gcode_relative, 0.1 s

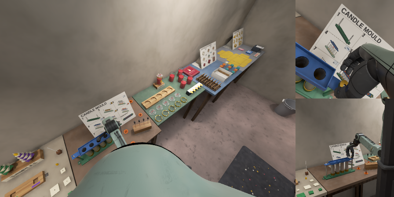R 502 227 173, 0 0 -100, 88 47 0, 47, tips 19 19 149, 31 86 151, 8 86 150, -13 48 79. Base. Camera 104 -13 999, 62 -11 -78, -17 -99 0

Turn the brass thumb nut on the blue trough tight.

G91 G1 X4.7 Y5.0 Z0.3 A0.0 B0.0 C0.0 S42.4
M100 (thumb) -0.1 2.0 0.2
